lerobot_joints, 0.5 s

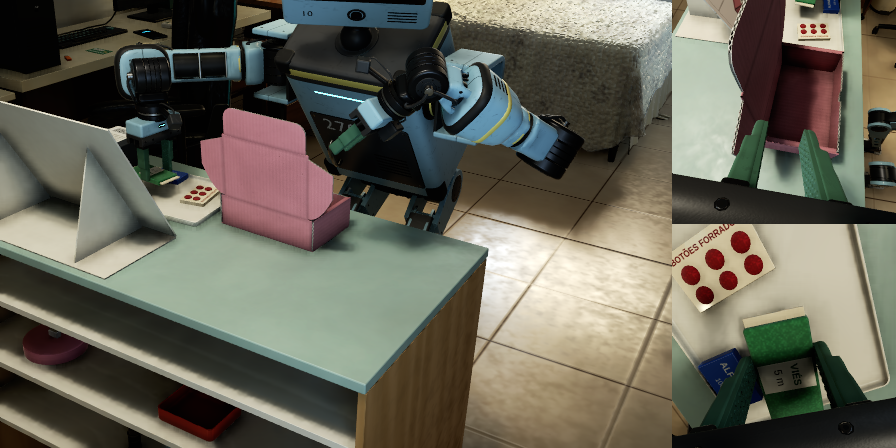R joints 125 48 -77 100 91 -102 -33, 541 -261 55, 1 0 -100, 100 -8 1, 53. L joints 124 53 -59 98 118 -82 -42, 536 186 209, 10 -69 -72, -99 0 -14, 30. Torso joints 258. Base. Camera 1739 851 726, -78 -44 -44, -50 86 3
{"right_j1.pos": 125.0, "right_j2.pos": 48.1, "right_j3.pos": -76.8, "right_j4.pos": 100.5, "right_j5.pos": 91.2, "right_j6.pos": -102.2, "right_j7.pos": -33.2, "right_grip.pos": 48, "left_j1.pos": 124.4, "left_j2.pos": 52.7, "left_j3.pos": -58.7, "left_j4.pos": 98.2, "left_j5.pos": 118.0, "left_j6.pos": -82.2, "left_j7.pos": -42.2, "left_grip.pos": 27, "t1.pos": 258.3, "forward.pos": 0.0, "left.pos": 0.0, "turn_left.pos": 0.0}

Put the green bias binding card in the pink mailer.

{"right_j1.pos": 125.8, "right_j2.pos": 47.7, "right_j3.pos": -76.2, "right_j4.pos": 100.4, "right_j5.pos": 92.0, "right_j6.pos": -103.5, "right_j7.pos": -32.7, "right_grip.pos": 38, "left_j1.pos": 124.3, "left_j2.pos": 52.7, "left_j3.pos": -58.7, "left_j4.pos": 98.2, "left_j5.pos": 118.0, "left_j6.pos": -82.2, "left_j7.pos": -42.2, "left_grip.pos": 27, "t1.pos": 258.3, "forward.pos": 0.0, "left.pos": 0.0, "turn_left.pos": 0.0}
